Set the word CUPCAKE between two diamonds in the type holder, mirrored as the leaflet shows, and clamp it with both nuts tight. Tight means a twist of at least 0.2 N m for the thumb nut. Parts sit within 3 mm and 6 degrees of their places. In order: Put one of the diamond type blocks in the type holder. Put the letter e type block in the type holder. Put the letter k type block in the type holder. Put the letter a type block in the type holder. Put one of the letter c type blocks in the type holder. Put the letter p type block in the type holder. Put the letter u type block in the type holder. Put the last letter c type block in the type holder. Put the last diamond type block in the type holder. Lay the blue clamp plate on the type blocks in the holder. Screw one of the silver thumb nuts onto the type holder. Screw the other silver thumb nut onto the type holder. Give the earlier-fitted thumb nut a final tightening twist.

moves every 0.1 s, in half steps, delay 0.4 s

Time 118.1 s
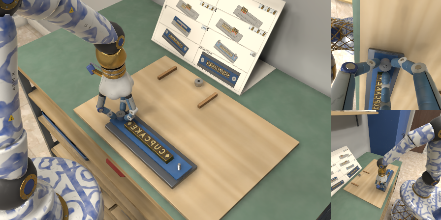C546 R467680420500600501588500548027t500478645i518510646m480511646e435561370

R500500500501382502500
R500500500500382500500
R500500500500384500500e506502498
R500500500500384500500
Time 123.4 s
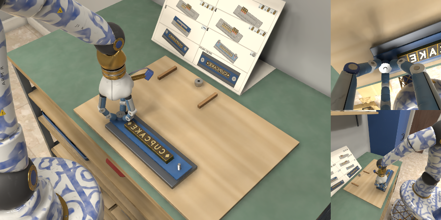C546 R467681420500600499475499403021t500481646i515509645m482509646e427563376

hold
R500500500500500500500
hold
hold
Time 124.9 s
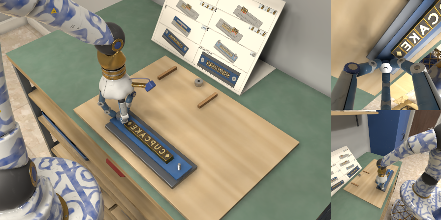C546 R467681420499600500438499421022t500482645i516509645m482510646e422564379

R500498500501386502500i501501500m500500499
R500498500500384500500
R500496500500384500500
R499498498500384500500
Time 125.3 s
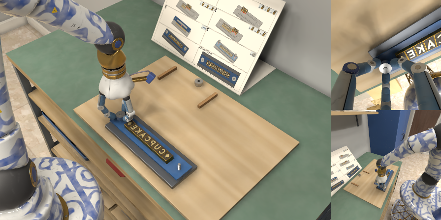C546 R467680421500600499476499403026t500479646i517510646m480512647e423564379

R500500500501384502500
R500500500501384502500
R502500499500384500500
R500500497500384500500
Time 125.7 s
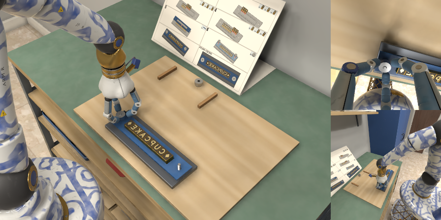C546 R467680421501600499557499418027t500478646i518510646m480512646e428563375

R500498500501384502500
R500498500501384502500
R500500500500384500500t500502499
R500500500500384500500
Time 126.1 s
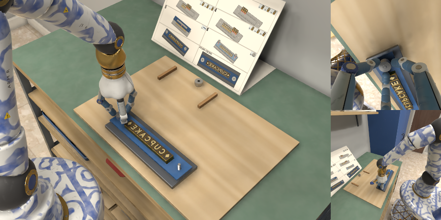C546 R467680420501600500599499488028t500478646i518510646m480512646e431562373

R500500500500386500500
R500500500500384500500
R500500500500384500500
R500500500501384502500
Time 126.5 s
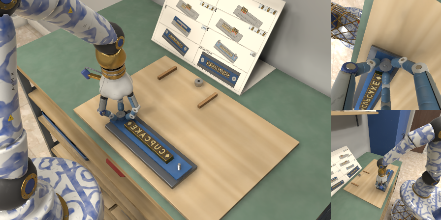C546 R467680420500600500575499567028t500479645i518511646m480512646e434562371

R500500500501384502500
R500500500500382500500e507500499
R500498500500384500500t500499500i499499499
R500498500500384500500
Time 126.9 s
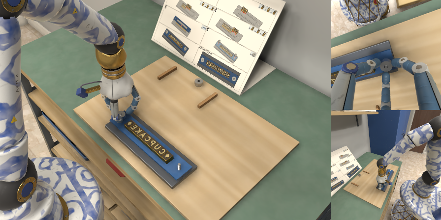C546 R467680421500600500500500600028t500479645i518511646m480512646e437562369

R502500499502384499500
R500500500502384499500i500499500
R500500500500384500500
R500502500500384500500
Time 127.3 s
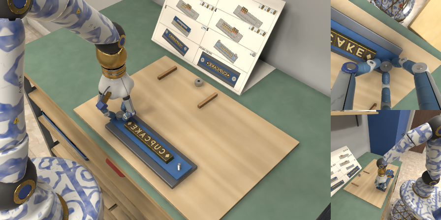C546 R467680421499600500425500566027t500479645i518511645m480512646e439562369

R500502500501384502500
R500502500501392502500
R500502500502430499500
Ri500501500
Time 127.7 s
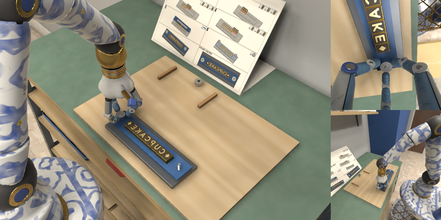C546 R467680420500600499401500487028t500478645i519510645m480512646e442562367

Rt500499501i501501501
Rt500498501i502501501m499500501
Rt500500501i500500501m501499501
R500500500500502500500t500503501i497498501m503498501
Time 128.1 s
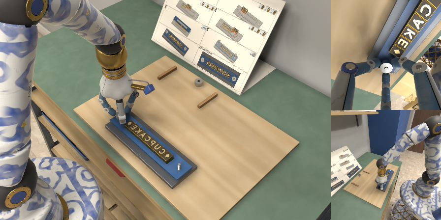C546 R467681421500600500427500432028t500478645i518510645m480512646e445562366

R500500500500504500500m504498500
R500500500498506501500t500501500i499499499m502499499
R500498500500512500500t500503498i495497497m506497497
R500500500500530500500t500507497i490495495m511494495
R502500499500550500500t500510496i486493493m514492493
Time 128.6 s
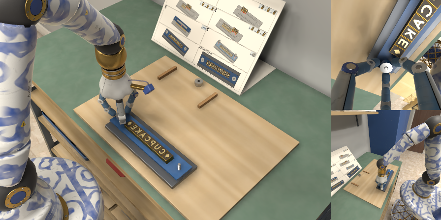C546 R467681420500600500427500432027t500478646i519511647m481511647e445562366

R502498499500578500500
R500498500500602500500t500508496
R500498500498614501500m513491493
R500498500498616501500
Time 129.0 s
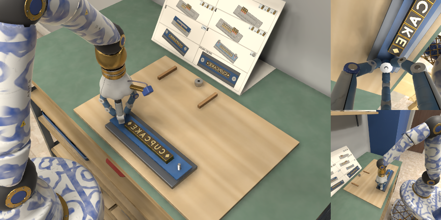C546 R467681420500600500419500441023t500481646i517509646m483510646e445562366

R501498502500616500500
R503498500499616498500
R503498500500614500500e482500510
R503498500500616500500
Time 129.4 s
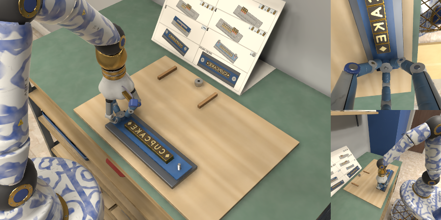C546 R467681420500600500400500504021t500482645i517509646m484510646e443562367

R502498499500616500500
R503500500498616501500
R503498500498616501500
R503498500499614498500i485495494m511492494
